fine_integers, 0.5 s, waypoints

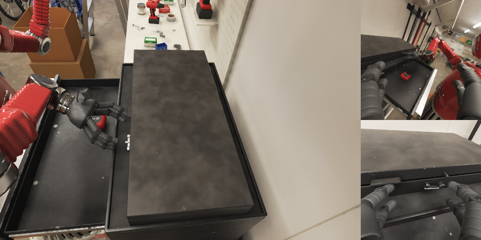R 501 -108 142, 85 -24 -47, -22 -97 11, 99, tips 17 -57 146, 18 58 146, -18 58 146, -18 -58 146. L 250 361 329, 34 -94 -10, -85 -35 39, 126, tips 18 74 147, 18 -74 147, -18 -74 147, -18 74 147. Camera 607 -525 684, 13 63 -77, 99 -11 7
50085,-10780,14249,25260,-1991,14812,9865,1699,-5689,14641,1842,5776,14649,-1842,5776,14649,-1842,-5771,14650,25013,36129,32871,16529,-7183,11231,12610,1842,7401,14657,1842,-7409,14653,-1842,-7409,14653,-1842,7409,14653

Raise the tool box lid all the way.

51596,-10852,22005,24480,-1837,16161,10071,2007,-5896,14649,1842,5808,14713,-1842,5783,14641,-1842,-5801,14715,24994,36166,32867,16521,-7187,11239,12610,1842,7401,14657,1842,-7410,14652,-1842,-7410,14652,-1842,7409,14653
